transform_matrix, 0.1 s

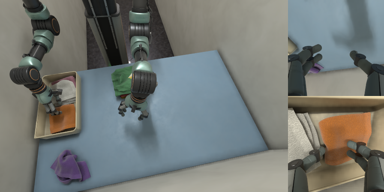R 458 -245 69, 24 4 -97, 96 11 25, 46, tips 0 -32 145, 12 31 146, -12 31 147. L 555 152 157, 17 -24 -96, 39 91 -16, 61, tips 0 39 146, 12 -38 147, -12 -38 147. Base. Camera 728 195 760, -40 3 -92, 7 100 0
right matrix: -0.115 0.963 0.244 0.458 0.993 0.108 0.043 -0.245 0.015 0.247 -0.969 0.069; gripper: 0.046; thumb: 0.000 -0.032 0.145; index: 0.012 0.031 0.146; middle: -0.012 0.031 0.147
left matrix: -0.907 0.386 0.169 0.555 0.343 0.909 -0.238 0.152 -0.246 -0.158 -0.956 0.157; gripper: 0.061; thumb: 0.000 0.039 0.146; index: 0.012 -0.038 0.147; middle: -0.012 -0.038 0.147
base: 0.000 0.000 0.000

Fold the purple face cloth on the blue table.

right matrix: -0.115 0.966 0.232 0.456 0.993 0.109 0.038 -0.245 0.012 0.234 -0.972 0.083; gripper: 0.047
left matrix: -0.907 0.386 0.170 0.555 0.342 0.909 -0.239 0.153 -0.246 -0.158 -0.956 0.157; thumb: 0.000 0.040 0.146; middle: -0.012 -0.039 0.147
